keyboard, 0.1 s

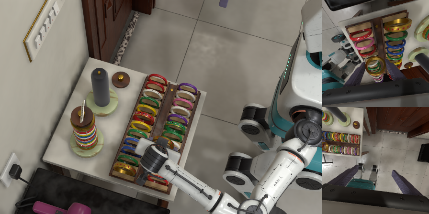R 284 1133 1013, 0 100 0, 34 0 94, 128. L 90 1431 592, 14 85 51, -93 -7 37, 74. Base. Camera 1531, 5 89 46, 100 -6 0

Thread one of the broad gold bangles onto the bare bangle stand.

L> a12 r14 w10 k3 e3 j4 x9
